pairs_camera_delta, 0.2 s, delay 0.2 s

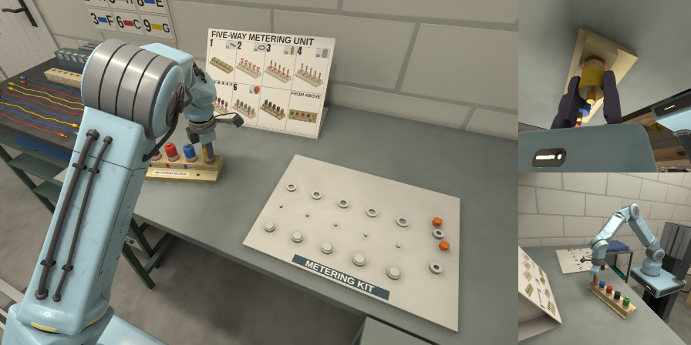R -137 -54 808, 6 70 71, 49 60 -64, 29. Base. Camera 599, -5 -71 -70

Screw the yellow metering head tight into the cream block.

position x=-12 y=+1 z=+0 rotation rx=+3.3 ry=+34.9 rz=+35.5 grip=-9 | base forward=+0 left=+0 turn_left=+0.0
